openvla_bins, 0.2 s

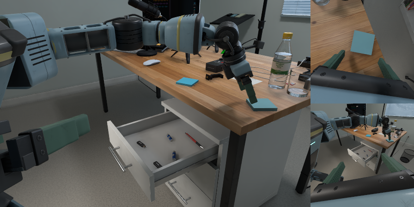R -138 32 243, 23 -14 96, 96 -14 -25, 110. L 309 -37 730, 46 81 36, -6 43 -90, 100. Camera 1085, -3 -90 -43

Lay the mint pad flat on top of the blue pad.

128 128 128 128 128 128 255 138 127 128 128 126 126 231
